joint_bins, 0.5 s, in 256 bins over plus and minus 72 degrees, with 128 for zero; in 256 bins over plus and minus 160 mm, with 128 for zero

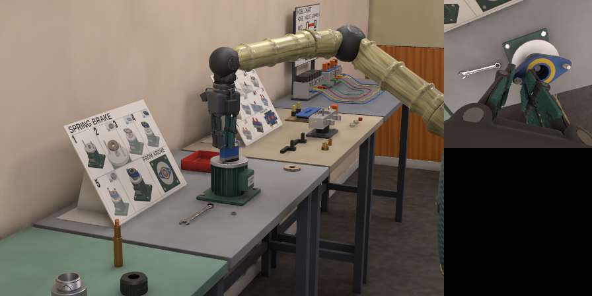R joints 125 30 64 88 -60 -85 -83, 798 -110 178, 1 0 -100, -74 -68 -1, 22. Torso joints 490. Camera 414 1890 680, 18 -95 -25, -98 -19 0

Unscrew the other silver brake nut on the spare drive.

137 123 113 128 139 137 225 50 128
